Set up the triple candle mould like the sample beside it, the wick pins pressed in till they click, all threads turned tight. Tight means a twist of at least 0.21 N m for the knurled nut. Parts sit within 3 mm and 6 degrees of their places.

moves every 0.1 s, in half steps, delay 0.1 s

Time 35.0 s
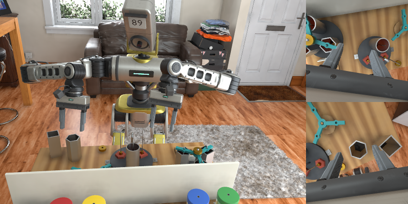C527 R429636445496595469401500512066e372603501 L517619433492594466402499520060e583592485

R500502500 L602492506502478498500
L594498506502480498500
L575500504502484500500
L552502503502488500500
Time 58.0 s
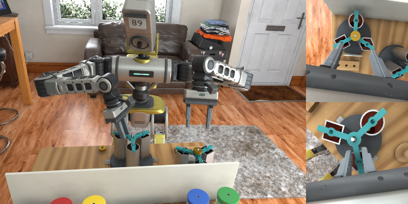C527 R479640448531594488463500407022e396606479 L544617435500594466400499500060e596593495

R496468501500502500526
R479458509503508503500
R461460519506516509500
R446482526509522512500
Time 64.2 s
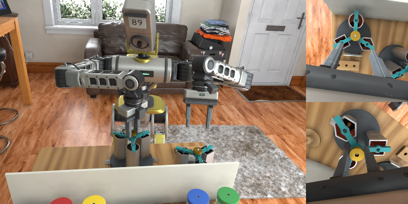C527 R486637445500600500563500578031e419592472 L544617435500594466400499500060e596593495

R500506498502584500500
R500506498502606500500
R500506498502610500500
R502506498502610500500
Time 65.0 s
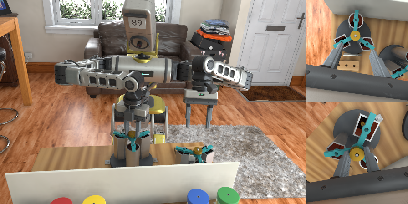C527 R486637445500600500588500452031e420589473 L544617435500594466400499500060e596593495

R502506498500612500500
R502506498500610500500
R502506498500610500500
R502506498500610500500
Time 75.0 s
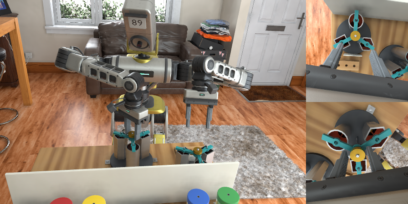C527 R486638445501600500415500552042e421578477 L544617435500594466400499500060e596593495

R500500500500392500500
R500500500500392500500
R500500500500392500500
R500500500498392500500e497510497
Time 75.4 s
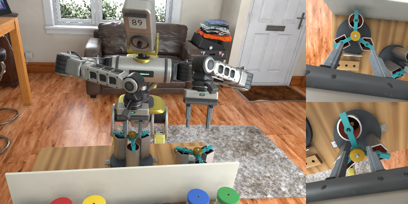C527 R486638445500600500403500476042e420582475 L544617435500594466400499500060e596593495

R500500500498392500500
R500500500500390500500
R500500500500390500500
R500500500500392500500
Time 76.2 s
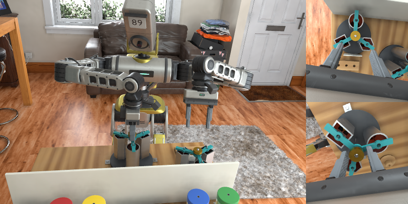C527 R486637445500600500527500404042e419588473 L544617435500594466400499500060e596593495

R500500500500390500500
R500500500500392500500
R500500500500392500500
R500500500500390500500
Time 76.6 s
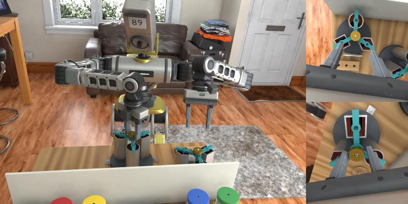C527 R486638445500600500592500461042e419590473 L544617435500594466400499500060e596593495

R500500500500396500500
R500500500500418500500
R500500500500446500500
R500500500500472500500
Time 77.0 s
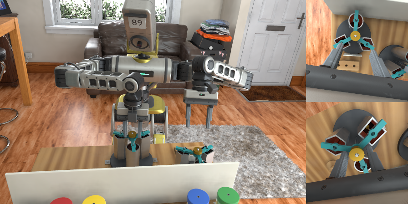C527 R486637445500600500599500513042e420592472 L544617435500594466400499500060e596593495

hold
hold
R500500500500500500460
R500500500500500500460
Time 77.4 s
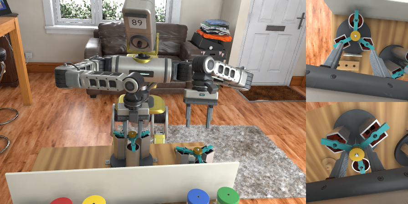C527 R486637445500600500599500515040e420592472 L544617435500594466400499500060e596593495

R500500500500500500460
hold
R500500500500508500500
R500500500500546500500e498490502
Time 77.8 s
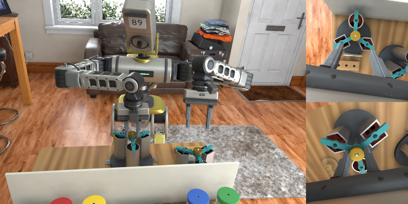C527 R486637445500600500599500513030e420592472 L544617435500594466400499500060e596593495

R500500500500588500500
R500500500500608500500
R502500500500612500500
R502500500500612500500
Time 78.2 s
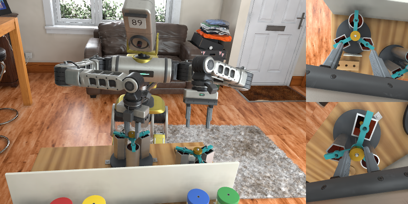C527 R486638445500600500577500436030e419590473 L544617435500594466400499500060e596593495

R502500500500612500500
R502500500500614500500e503484503
R502500500500614500500
R502500500500612500500
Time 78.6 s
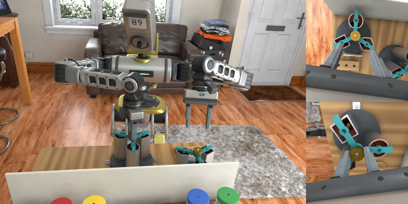C527 R485638445500600500505500400030e419587474 L544617435500594466400499500060e596593495

R504500499500612500500
R503500497502612500500
R503500497502612498500e501480506
R503500497500614498500
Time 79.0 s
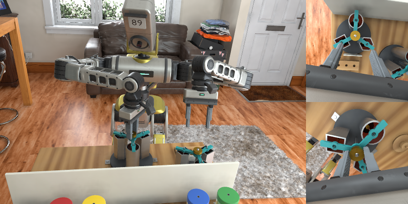C527 R485638446500600500439500421030e420584474 L544617435500594466400499500060e596593495

R503500497500614500500
R503500497500612500500
R501500496500612498500
R501500496500614498500
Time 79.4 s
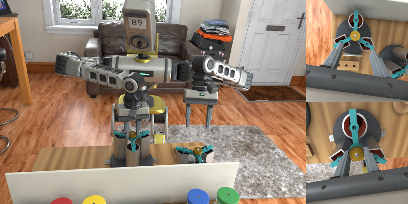C527 R486638446500600500400500491030e420581476 L544617435500594466400499500060e596593495

R501500496500614500500
R501500496500612500500
R501500496500612500500
R499500496500614500500e507474511
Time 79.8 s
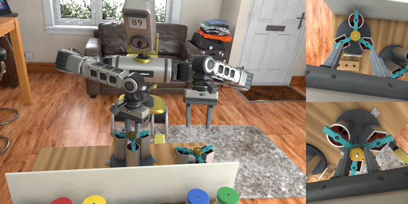C527 R486638446500600500434500575030e421577477 L544617435500594466400499500060e596593495

R499500496500614500500
R499500496500612500500
R500500498500606500500
R500500498500568500500
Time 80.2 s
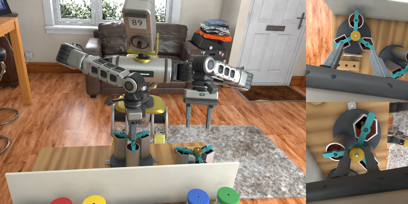C527 R486638445501600500498500600030e423572479 L544617435500594466400499500060e596593495

R500500498500526500500
hold
hold
R500500498500498500512
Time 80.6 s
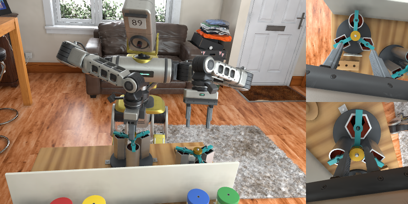C527 R486638445501600500509500600030e423572479 L544617435500594466400499500060e596593495

hold
hold
hold
R500500500500494500500
R500500500500456500500
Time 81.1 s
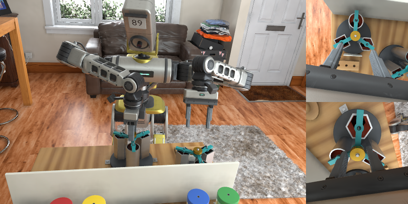C527 R486638445501600500507500600042e423572479 L544617435500594466400499500060e596593495

R500500500500416500500
R500500500500396500500
R498500500500392500500
R500500500498390500500
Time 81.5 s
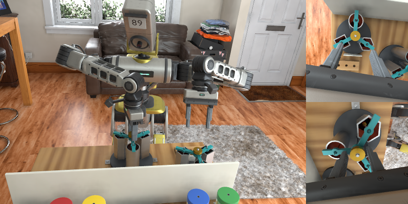C527 R486638445501600500451500587042e421576477 L544617435500594466400499500060e596593495

R500500500498390500500
R500500500500390500500
R500500500500392500500
R500500500500392500500e497510497
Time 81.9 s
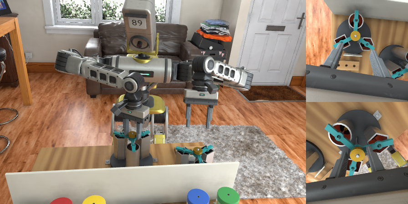C527 R486638445500600500403500525042e420580476 L544617435500594466400499500060e596593495

R500500502500390500500
R500500500498390500500
R500500500498392500500
R500500500500392500500
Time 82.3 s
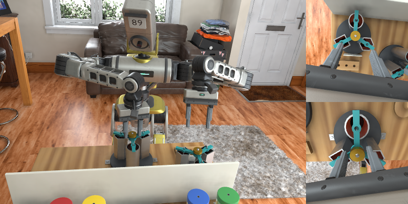C527 R486638445500600500420500440042e420583475 L544617435500594466400499500060e596593495

R500500500500390500500
R500500500500390500500
R500500500500392500500
R500500500500392500500
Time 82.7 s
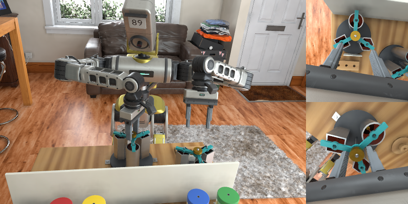C527 R486637445500600500488500401042e419587474 L544617435500594466400499500060e596593495

R500500498500390500500
R500500500500390500500e502508498
R500502500500392500500
R500500500500392500500
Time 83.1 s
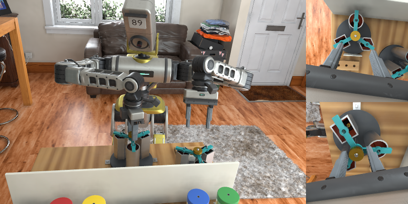C527 R486638445500600500555500416042e419589473 L544617435500594466400499500060e596593495

R500500500500390500500
R500500500500390500500
R500500500500396500500
R500500500500418500500
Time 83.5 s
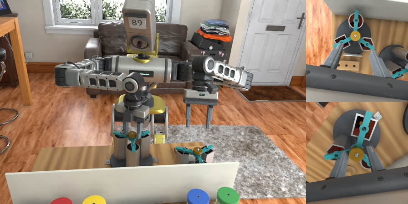C527 R486638445500600500599500490042e420592472 L544617435500594466400499500060e596593495

R500500502500444500500
R500500500500472500500
R500500500
hold
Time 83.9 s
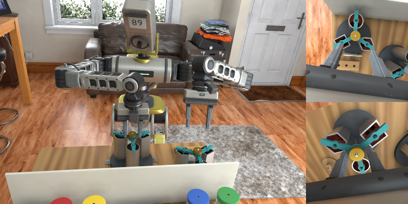C527 R486637445500600500599500516042e420592472 L544617435500594466400499500060e596593495

R500500500500500500460
R500500500500500500460
R500500500500500500469
hold
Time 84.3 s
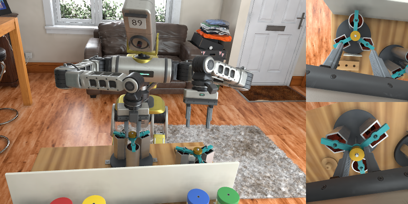C527 R486638445500600500599500516031e420592472 L544617435500594466400499500060e596593495

R500500500500508500500
R500500500500546500500e498488502
R500500500500588500500
R500500500500608500500
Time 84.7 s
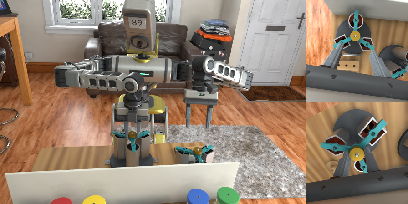C527 R486638445500600500599500483031e419591473 L544617435499594466400499500060e596593495

R502500500500612500500
R502500500500612500500
R502500500500612500500
R502500500500612500500
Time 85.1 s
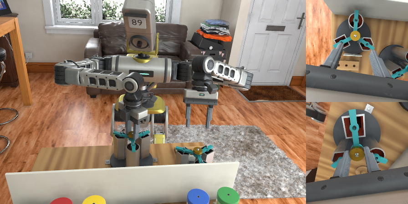C527 R486638445500600500555500417031e419589473 L544617435500594466400499500060e596593495

R502500500500614500500e503484503
R502500500500614500500
R502500500500612500500
R502500498502612500500
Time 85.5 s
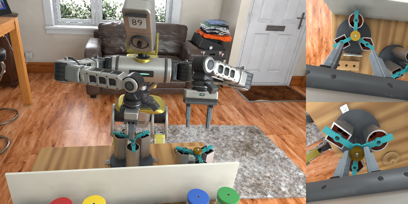C527 R486638445500600500476500403031e419586474 L544617435500594466400499500060e596593495

R502500498502612500500
R502500498500614500500e503480505
R502500498500614498500
R502500498500612498500
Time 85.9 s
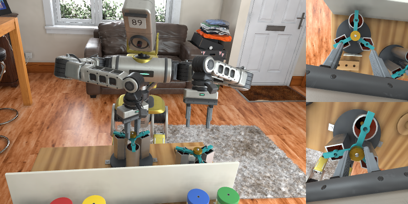C527 R486638446500600500412500452031e420583475 L544617435500594466400499500060e596593495

R502500498500612500500
R502500498500614500500
R501500496500614500500
R501500496500612500500e506478509
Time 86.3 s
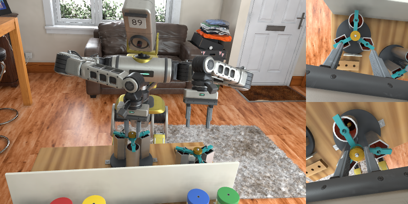C527 R486638446500600500405500532031e420580476 L544617435500594466400499500060e596593495

R501500496500612500500
R500500498500614500500
R500500498500614500500
R500500498500612500500
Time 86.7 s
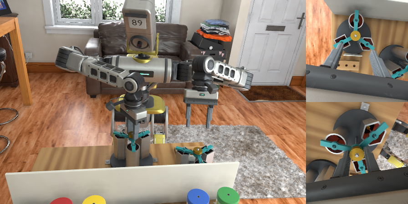C527 R486638446500600500459500591031e422575478 L544617435500594466400499500060e596593495

R500500498500604500500
R500500498500568500500
hold
hold
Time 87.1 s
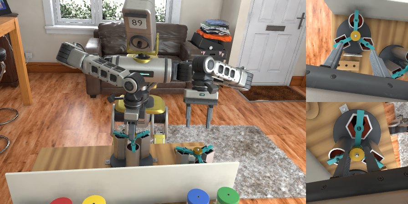C527 R486638445500600500508500600031e423573479 L544617435500594466400499500060e596593495

hold
R500500498500500500511
hold
hold
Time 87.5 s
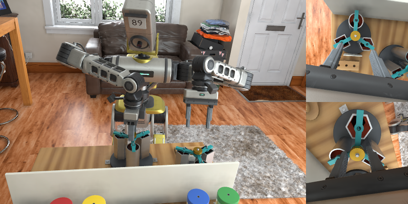C527 R486638445500600500508500600042e423573479 L544617435500594466400499500060e596593495

hold
R500500502500474500500
R500500500500430500500
R500500500500400500500
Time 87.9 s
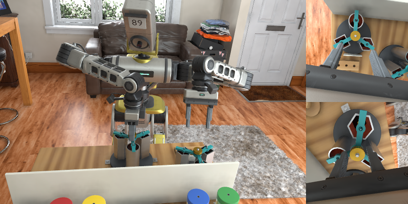C527 R486638445500600500485500599042e422574478 L544617435500594466400499500060e596593495

R500500500500390500500e494516493
R500500500500388500500
R500500500500386500500
R500502500500386500500
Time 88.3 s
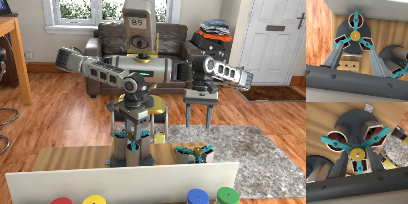C527 R486638445500600500418500557042e421578476 L544617435500594466400499500060e596593495

R500500500498386500500
R500500500498388498500
R500500500500388500500
R500500500500386500500
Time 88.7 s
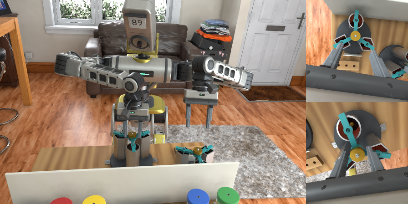C527 R486638445501600500402500478042e420582475 L544617435500594466400499500060e596593495

R500500500500386500500
R500500500500388500500e498510498
R500500500500388500500
R500500500498386500500
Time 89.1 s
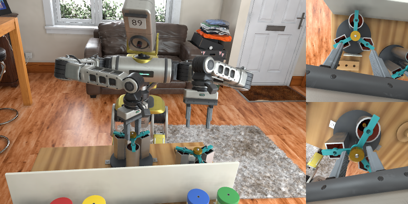C527 R486638445500600500451500413042e420585474 L544617435500594466400499500060e596593495

R500500500500386500500
R500500500500388500500
R500502500500388500500
R500500500500386500500
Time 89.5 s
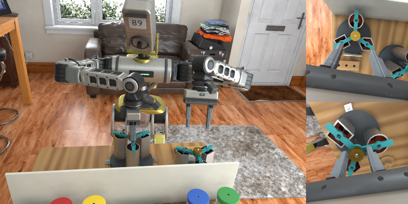C527 R486638445500600500531500405042e419588473 L544617435500594466400499500060e596593495

R500500500500386500500e500506498
R500500500500388498500
R500500500500388500500
R500500500500386500500
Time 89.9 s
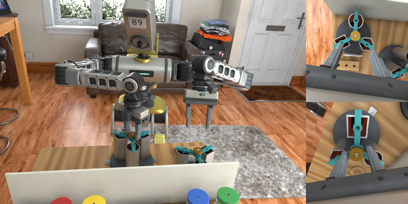C527 R486638445501600500591500458042e419590473 L544617435500594466400499500060e596593495

R500500500498386500500
R500500500498388500500
R500500500500388500500
R500502500500402500500
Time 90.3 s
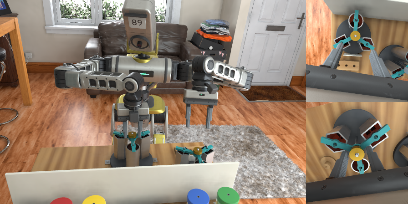C527 R486638445500600500592500539042e419593472 L544617435500594466400499500060e596593495

R500500500500428500500
R500500500500458500500
hold
hold
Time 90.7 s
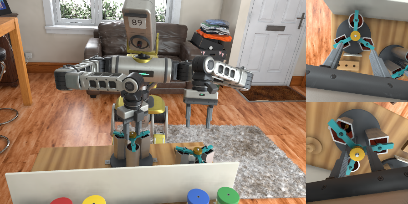C527 R486638445501600500573499568042e419594472 L544617435500594466400499500060e596593495

hold
R500500500500500500460
R500500500500500500460
R500500500500500500460
hold
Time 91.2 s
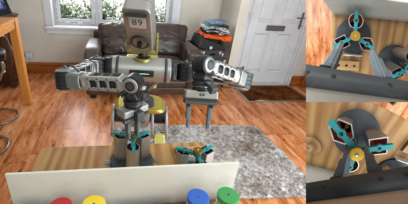C527 R486638445501600500573499569030e419594472 L544617435500594466400499500060e596593495

R500500500500524500500
R500500500500568500500e498488502
R500500500500600500500
R500500500500612500500
